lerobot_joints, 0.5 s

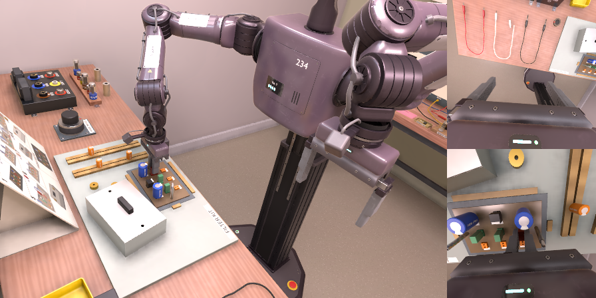R joints 88 56 -115 111 -65 -11 149, 398 -246 45, 0 0 -100, -11 -99 0, 11. L joints -11 141 24 102 -81 50 123, 432 341 429, 0 0 -100, 0 -100 0, 110. Torso joints 788. Base. Camera 870 486 789, -59 -55 -59, -74 65 14
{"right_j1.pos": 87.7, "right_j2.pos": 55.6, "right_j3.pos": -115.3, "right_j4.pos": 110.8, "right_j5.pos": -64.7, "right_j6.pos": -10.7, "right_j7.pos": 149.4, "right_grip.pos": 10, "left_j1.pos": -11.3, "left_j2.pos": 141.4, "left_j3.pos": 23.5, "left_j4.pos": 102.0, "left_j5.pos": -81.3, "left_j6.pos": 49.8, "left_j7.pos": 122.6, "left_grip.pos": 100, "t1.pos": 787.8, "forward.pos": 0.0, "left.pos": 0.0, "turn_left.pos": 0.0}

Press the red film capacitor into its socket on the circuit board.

{"right_j1.pos": 85.7, "right_j2.pos": 54.9, "right_j3.pos": -115.9, "right_j4.pos": 108.9, "right_j5.pos": -62.7, "right_j6.pos": -11.5, "right_j7.pos": 148.1, "right_grip.pos": 0, "left_j1.pos": -11.9, "left_j2.pos": 141.8, "left_j3.pos": 23.6, "left_j4.pos": 101.5, "left_j5.pos": -81.1, "left_j6.pos": 49.9, "left_j7.pos": 122.5, "left_grip.pos": 100, "t1.pos": 787.3, "forward.pos": -0.1, "left.pos": -0.1, "turn_left.pos": 0.0}
